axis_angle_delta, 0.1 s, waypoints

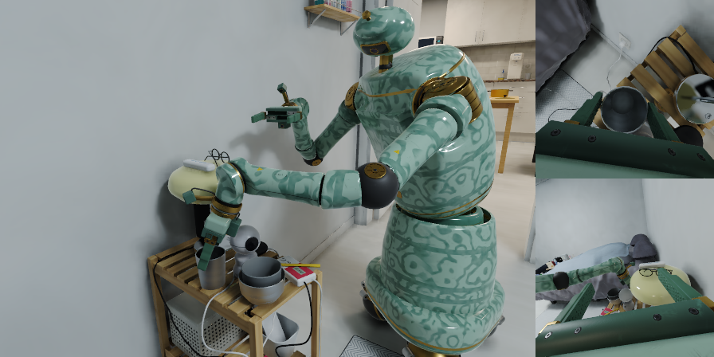R 559 -75 859, 58 81 -7, 81 -58 0, 110. L 770 212 575, 36 -10 -93, -29 -96 -1, 74. Camera 734 936 965, -15 -95 -28, -99 16 -3

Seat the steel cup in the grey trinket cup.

right position: 0.0 0.0 0.1; rotation: -0.05 0.90 -0.44 0.1
left position: 0.0 0.0 0.0; rotation: 0.63 -0.29 0.72 0.1; gripper: 5.2
